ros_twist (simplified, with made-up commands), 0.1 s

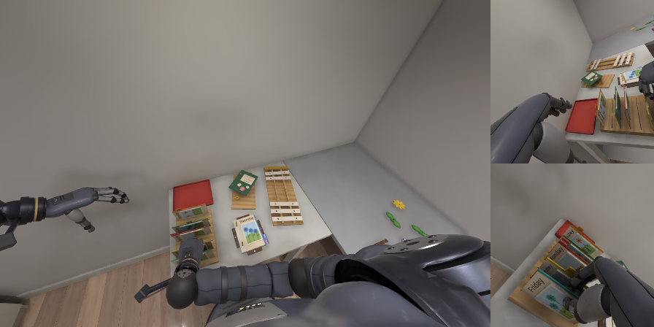R 332 111 107, 7 0 -100, 100 -4 7, 1, tips 16 38 124, 23 54 125, 7 54 125, -9 40 60, -21 40 54. L 484 315 281, 0 -24 -97, -51 84 -21, 96, tips 15 12 123, 21 -106 124, 4 -106 125, -13 -107 122, -28 -104 102. Base. Camera 125 -25 771, 64 -21 -74, -31 -95 0

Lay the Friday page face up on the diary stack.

right_twist: {linear: {x: -0.001, y: -0.002, z: 0.091}, angular: {x: 0.00, y: 0.00, z: 0.00}}
right_gripper: {position: 0.000}
right_thumb: {thumb_x: 0.000, thumb_y: 0.000, thumb_z: 0.000}
right_index: {index_x: 0.000, index_y: 0.000, index_z: 0.000}
right_middle: {middle_x: 0.000, middle_y: 0.000, middle_z: 0.000}
right_ring: {ring_x: 0.000, ring_y: 0.000, ring_z: 0.000}
right_little: {little_x: 0.000, little_y: 0.000, little_z: 0.000}
left_twist: {linear: {x: 0.000, y: 0.000, z: 0.000}, angular: {x: 0.00, y: 0.00, z: 0.00}}
left_gripper: {position: 0.096}
left_thumb: {thumb_x: 0.000, thumb_y: 0.000, thumb_z: 0.000}
left_index: {index_x: 0.000, index_y: 0.000, index_z: 0.000}
left_middle: {middle_x: 0.000, middle_y: 0.000, middle_z: 0.000}
left_ring: {ring_x: 0.000, ring_y: 0.000, ring_z: 0.000}
left_little: {little_x: 0.000, little_y: 0.000, little_z: 0.000}
cmd_vel: {linear: {x: 0.000, y: 0.000}, angular: {z: 0.00}}
